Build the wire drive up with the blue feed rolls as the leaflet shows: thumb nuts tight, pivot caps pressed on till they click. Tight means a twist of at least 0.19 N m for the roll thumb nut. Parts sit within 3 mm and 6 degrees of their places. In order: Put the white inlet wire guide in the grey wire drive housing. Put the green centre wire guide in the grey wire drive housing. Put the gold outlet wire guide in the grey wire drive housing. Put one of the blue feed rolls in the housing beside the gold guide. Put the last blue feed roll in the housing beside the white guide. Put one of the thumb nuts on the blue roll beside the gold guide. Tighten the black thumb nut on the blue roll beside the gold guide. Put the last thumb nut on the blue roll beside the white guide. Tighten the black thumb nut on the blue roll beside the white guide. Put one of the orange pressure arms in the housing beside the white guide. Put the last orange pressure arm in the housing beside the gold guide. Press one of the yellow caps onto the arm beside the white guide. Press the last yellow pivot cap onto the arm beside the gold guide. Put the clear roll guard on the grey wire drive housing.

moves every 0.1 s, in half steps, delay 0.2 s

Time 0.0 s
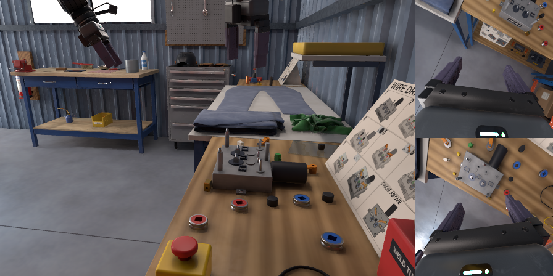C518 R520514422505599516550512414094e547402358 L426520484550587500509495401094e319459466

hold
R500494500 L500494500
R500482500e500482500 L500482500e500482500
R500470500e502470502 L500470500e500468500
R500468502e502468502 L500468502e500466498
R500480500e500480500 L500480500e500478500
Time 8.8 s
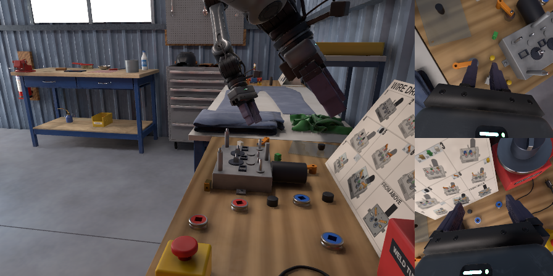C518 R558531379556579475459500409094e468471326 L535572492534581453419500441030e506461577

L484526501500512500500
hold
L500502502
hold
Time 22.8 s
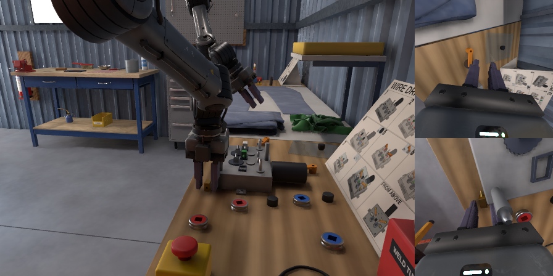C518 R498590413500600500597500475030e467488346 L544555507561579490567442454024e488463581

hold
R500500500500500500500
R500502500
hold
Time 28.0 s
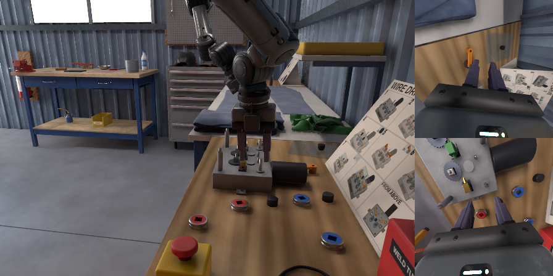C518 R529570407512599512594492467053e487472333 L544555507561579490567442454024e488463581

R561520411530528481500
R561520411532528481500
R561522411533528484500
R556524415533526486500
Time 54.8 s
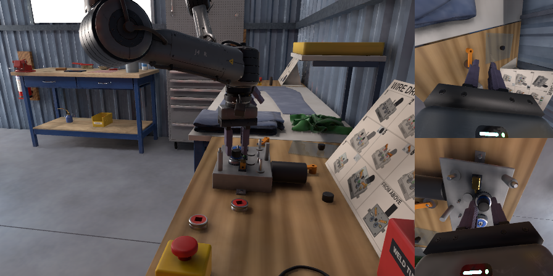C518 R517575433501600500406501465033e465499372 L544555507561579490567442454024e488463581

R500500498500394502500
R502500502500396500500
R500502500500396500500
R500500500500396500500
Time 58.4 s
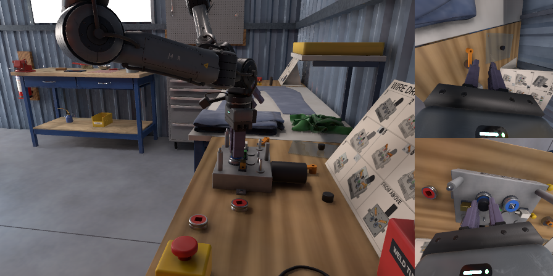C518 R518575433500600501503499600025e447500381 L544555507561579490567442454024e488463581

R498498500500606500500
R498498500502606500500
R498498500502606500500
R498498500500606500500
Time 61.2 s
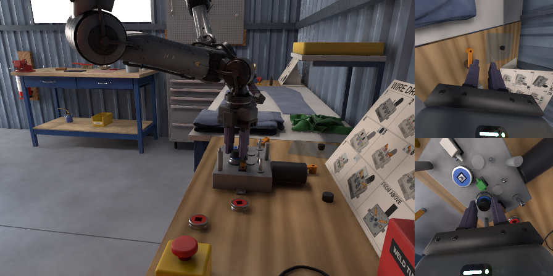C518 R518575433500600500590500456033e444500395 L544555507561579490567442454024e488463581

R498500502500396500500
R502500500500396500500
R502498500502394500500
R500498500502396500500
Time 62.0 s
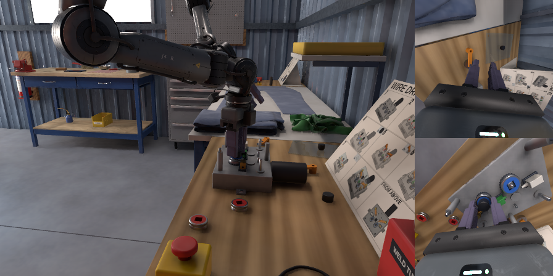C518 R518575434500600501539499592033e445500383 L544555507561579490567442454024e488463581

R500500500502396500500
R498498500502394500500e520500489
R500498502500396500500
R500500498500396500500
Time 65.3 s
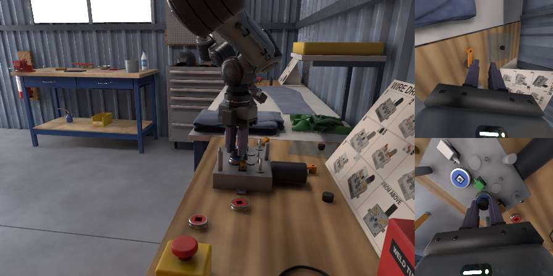C518 R518574433501600500575500433025e497486363 L544555507561579490567442454024e488463581

R500500502500606500500
R500500502500606500500
R500500502500606500500
R500500502500608500500
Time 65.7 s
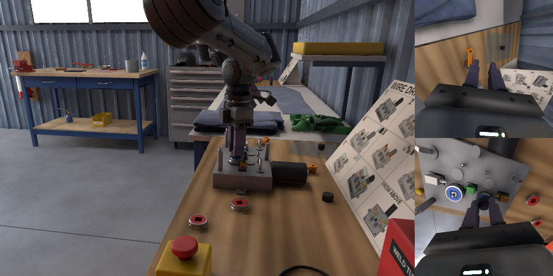C518 R518574433500600500510500400025e487491365 L544555507561579490567442454024e488463581

R500500502500608500500e437528525
R500500502500608500500
R500500502500606500500
R500500502502606500500
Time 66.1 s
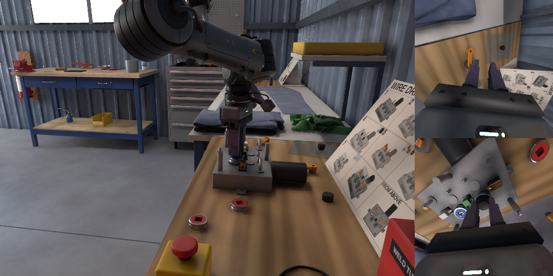C518 R518574434500600499434500425025e474497370 L544555507561579490567442454024e488463581

R500500500502608500500
R500500500500608502500
R500500500500606502500
R500500500500606502500
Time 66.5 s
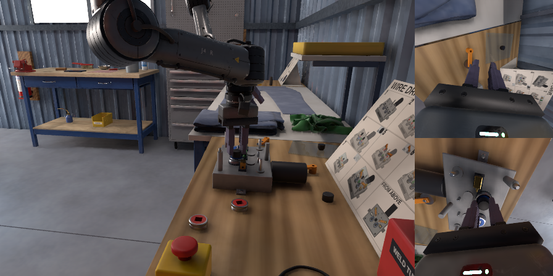C518 R518574434500600500400500497025e461500376 L544555507561579490567442454024e488463581

R500500500500608502500
R498500500500608502500
R498500500500606502500
R498500500500606502500
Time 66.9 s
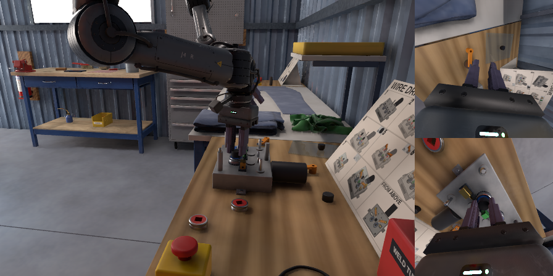C518 R518574434500600500430499571025e452500379 L544555507561579490567442454024e488463581

R498500500500608502500
R498498500500606500500
R498498500500606500500
R498498500500608502500
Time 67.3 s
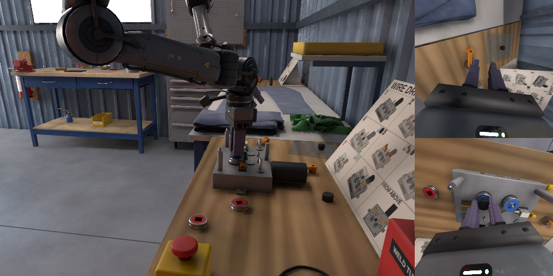C518 R518574433500600501503499600025e447500381 L544555507561579490567442454024e488463581

R498498500500608502500
R498498500500608500500
R498498500500606500500
R498498502500606502500
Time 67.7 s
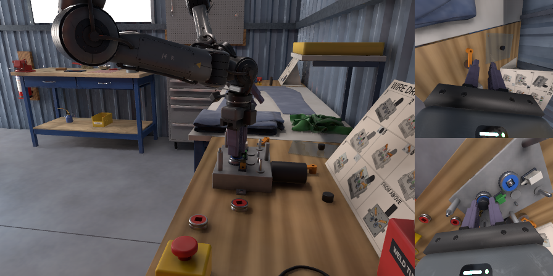C518 R518574433500600501576499565025e444500384 L544555507561579490567442454024e488463581

R498498502500606502500
R498498502500606502500
R498498502500608502500
R498498502500608502500e502498535
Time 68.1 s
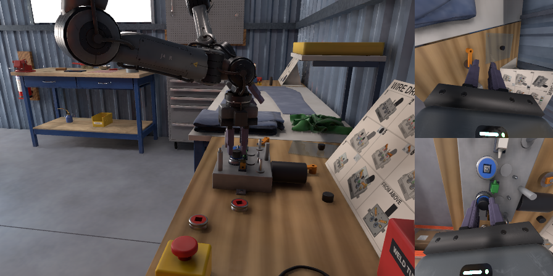C518 R518574433501600501600499490025e444500390 L544555507561579490567442454024e488463581

R498498502500606502500
R498498502500598502500
R498498502502562500500
R498498502502522500500
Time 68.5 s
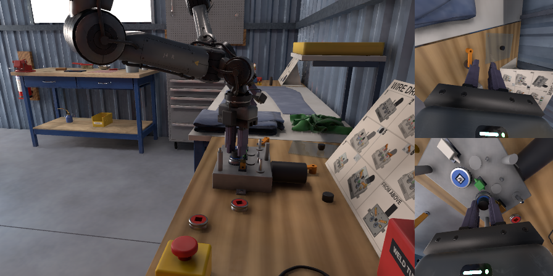C518 R518574433500600500563500422025e444499399 L544555507561579490567442454024e488463581

hold
hold
R498498502500498502514
R498498502500498502508
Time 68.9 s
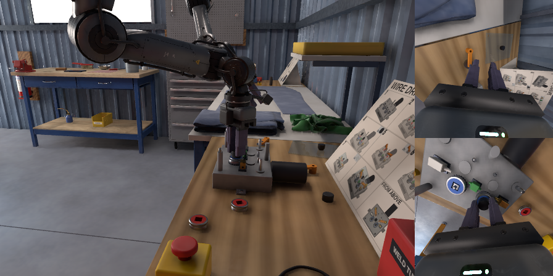C518 R518574433501600500554500416025e443499401 L544555507561579490567442454024e488463581

hold
hold
hold
hold
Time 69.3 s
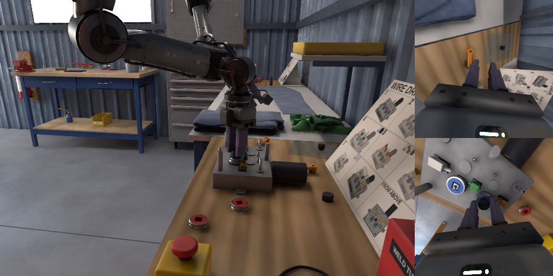C518 R517574433500600500554500416033e444499401 L544555507561579490567442454024e488463581

R502500500500476500500
R502500500502432498500
R502500498502402498500
R500500498500394500500
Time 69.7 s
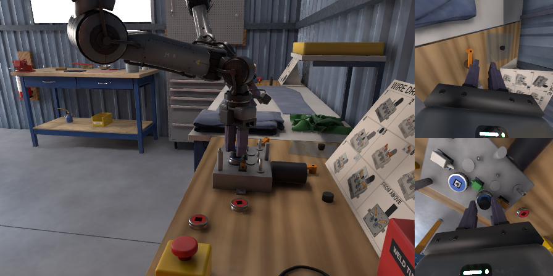C518 R518574434500600501573500431033e444499398 L544555507561579490567442454024e488463581

R502500500500394500500
R500500502502396500500
R498500502502396500500
R500500500502394500500
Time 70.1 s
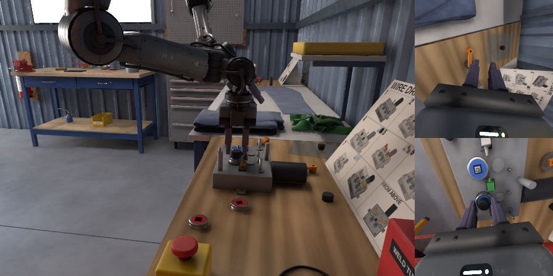C518 R518574434500600500600500505033e444500389 L544555507561579490567442454024e488463581

R502500500502394500500
R500500500502396500500
R500500500502396500500
R500500500502396500500
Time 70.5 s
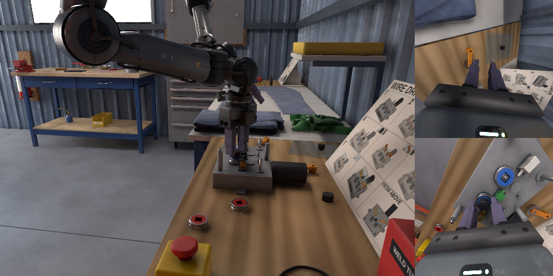C518 R517574434499600501565500576033e445500384 L544555507561579490567442454024e488463581

R500500502502394500500
R500500502502394500500
R500500500500394500500
R500500500500394500500e525502486
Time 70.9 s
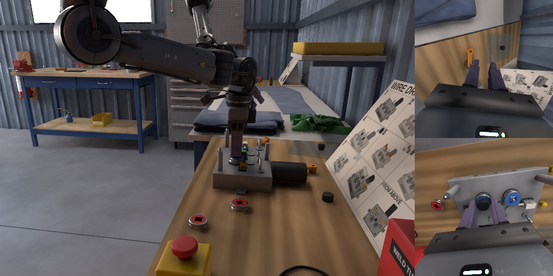C518 R517574434499600501490499599033e447500382 L544555507561579490567442454024e488463581

R498500500502396500500
R500500500502396500500
R500500500500396500500
R500500500500394500500
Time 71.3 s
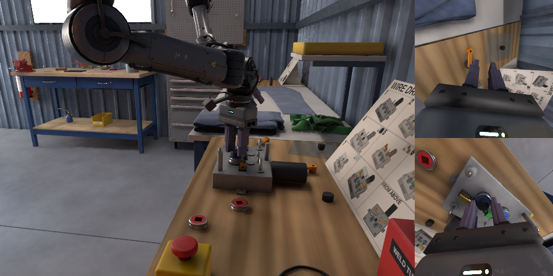C518 R517574434499600500421499561033e452500379 L544555507561579490567442454024e488463581

R500500500502396502500e545498490
R500500500502396502500
R502500500500396500500
R500502500500394500500
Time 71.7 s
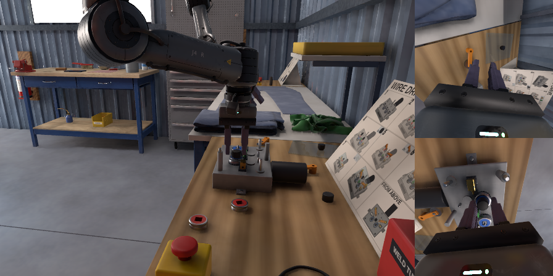C518 R517574434499600500401499485033e462499375 L544555507561579490567442454024e488463581

R500502498500394500500
R500500498500396500500
R500500498500396502500e559480478
R500500500502396502500
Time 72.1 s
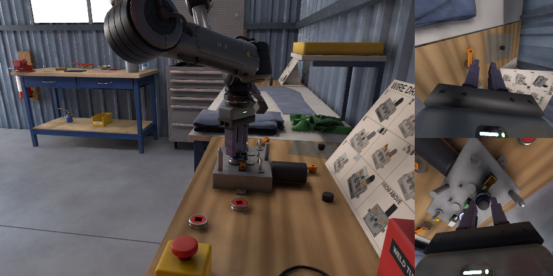C518 R517574433501600499443500418033e476496369 L544555507561579490567442454024e488463581

R500500500502396502500
R500500500500394500500
R502500502500394500500
R502500500502396500500
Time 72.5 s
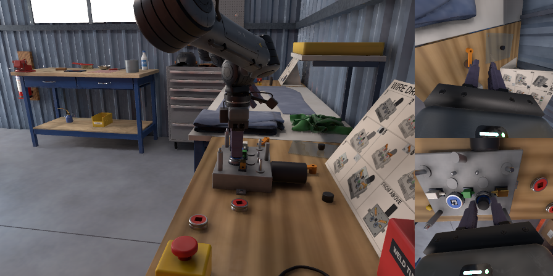C518 R517574433500600500520500402033e489490365 L544555507561579490567442454024e488463581

R502500498502416500500e534480492
R500500498500450500500
R496500501500478502500
hold
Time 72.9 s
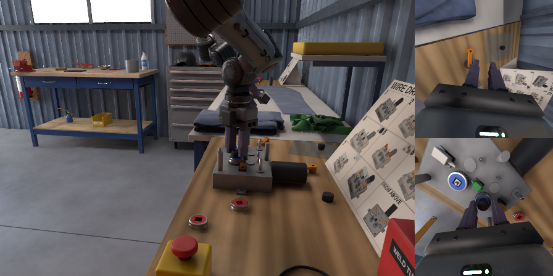C518 R517575433500600500572500431033e497486363 L544555507561579490567442454024e488463581

hold
hold
R500500500500500500467
hold
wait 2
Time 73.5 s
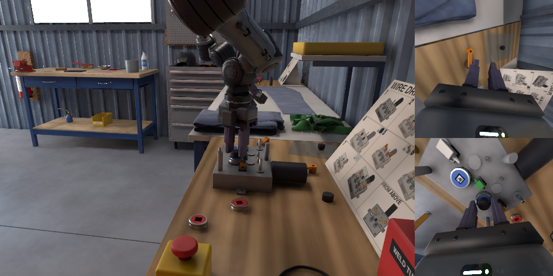C518 R517574433500600500575500433033e497486363 L544555507561579490567442454024e488463581

hold
hold
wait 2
R500500502502546500500
R500500502502592500500
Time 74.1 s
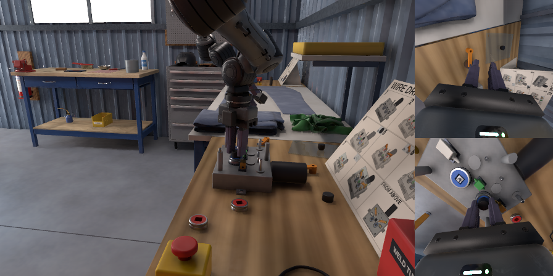C518 R517574433500600500575500433025e497486363 L544555507561579490567442454024e488463581

R500500502500606500500
R500500502500606500500
R500500502502606500500e441528514
R500500502502606500500
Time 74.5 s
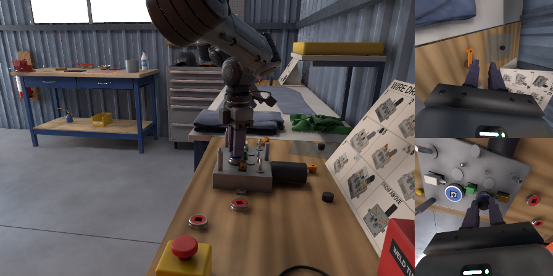C518 R517574433500600500509500400025e488491365 L544555507561579490567442454024e488463581

R500500502502608500500
R502500502502608500500
R502500502502606500500
R502500502500606500500
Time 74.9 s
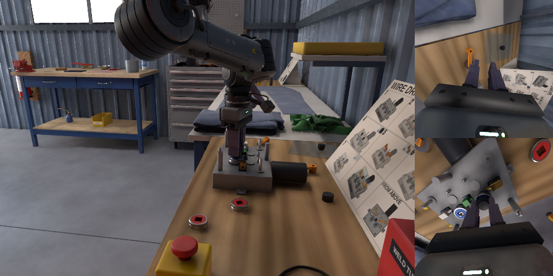C518 R517574434500600500434500425025e474496369 L544555507561579490567442454024e488463581

R500500502500608500500
R500500502502606500500
R500500500502606500500
R500500500502608500500
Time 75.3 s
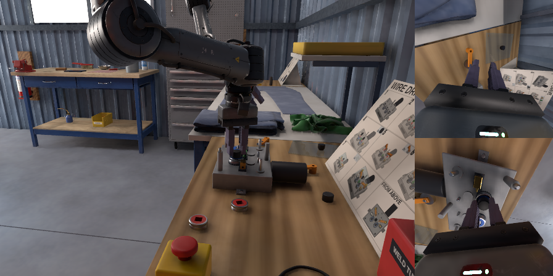C518 R518575434500600500400501497025e461499374 L544555507561579490567442454024e488463581

R500500500500608500500
R500500500500606502500
R500498500502606502500
R500498500502608500500
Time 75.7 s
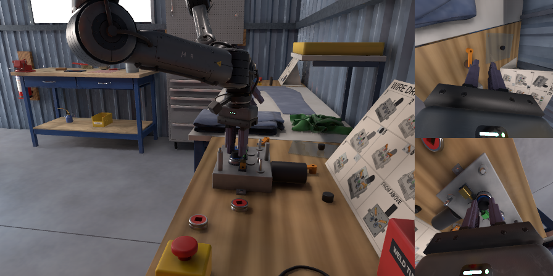C518 R518575434501600500429500571025e452500378 L544555507561579490567442454024e488463581

R500498500502606500500
R500498500502606500500
R498498500502606500500
R498498500502606502500
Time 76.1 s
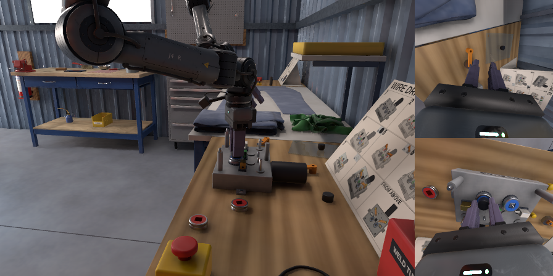C518 R518575433501600500504500600025e447500380 L544555507561579490567442454024e488463581

R498498502502608502500
R498498502502608500500
R498498502500606500500
R498498502500606500500
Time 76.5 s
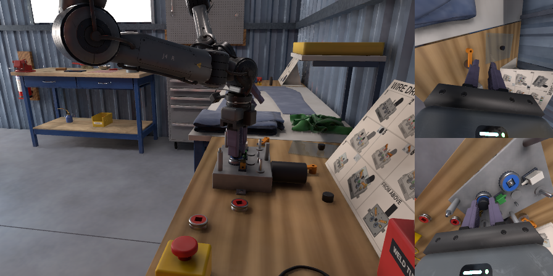C518 R518575433500600500575500566025e444500384 L544555507561579490567442454024e488463581

R498498502500608500500
R498498502500610500500
R498498500500610500500
R498500502500608502500e502498537
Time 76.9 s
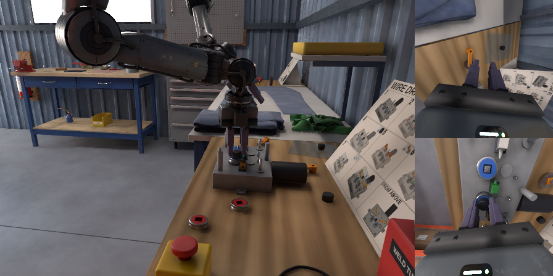C518 R518574433500600501600500491025e443500391 L544555507561579490567442454024e488463581

R498500502500608502500
R496500499498602502500
R498500502498564500500
R500500502500522500500
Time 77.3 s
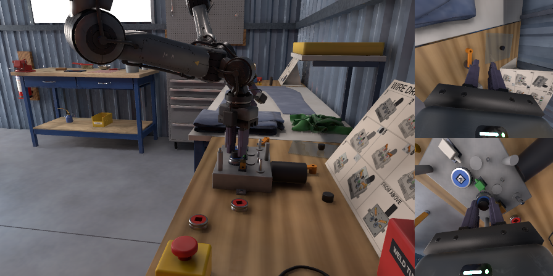C518 R518574433500600501563500422026e443499401 L544555507561579490567442454024e488463581

hold
hold
R500500502500500500514
R500500502500500500509
hold
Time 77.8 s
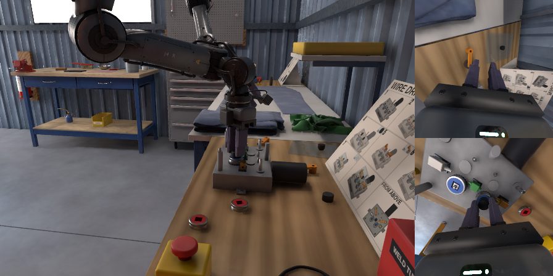C518 R518574433500600501555500416025e443499403 L544555507561579490567442454024e488463581

hold
hold
hold
R502496500500498500500
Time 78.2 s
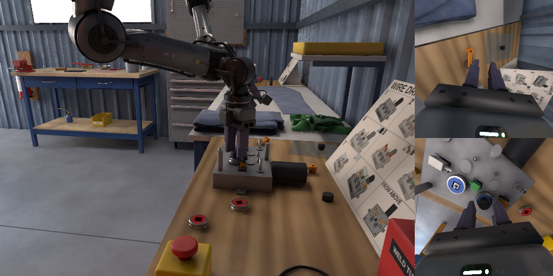C518 R517574433500600501555500416034e443499403 L544555507561579490567442454024e488463581

R509480496500492500500
R518464489500480500507
R536468478500456500500
R552480469500436500500
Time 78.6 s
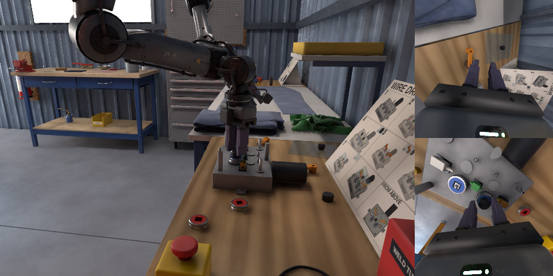C518 R519571433500600501559500419034e446500397 L544555507561579490567442454024e488463581

R561490464500426500500
R566494463500422500500
R566496463500420500500
R566498463500420500500
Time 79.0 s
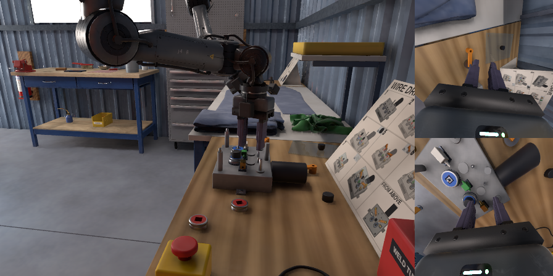C518 R530568426500600500590500456041e454501392 L544555507561579490567442454024e488463581

R564506463500422500500
R566516463500422500500
R564524463500422500500
R566528463500422498500
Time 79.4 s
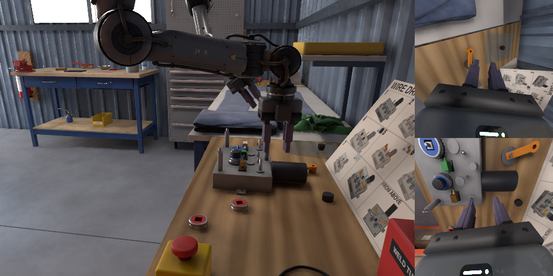C518 R545568418499600500599501516041e462500394 L544555507561579490567442454024e488463581

R566532463502422498500
R565534465502422500500
R559534466500428500500
R552536469500438498500
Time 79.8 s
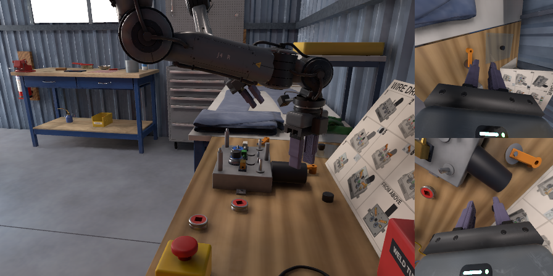C518 R559575410500600500572500569041e475499394 L544555507561579490567442454024e488463581

R539536476500452498500
R525534484500468500500
R512522492500484500500
hold
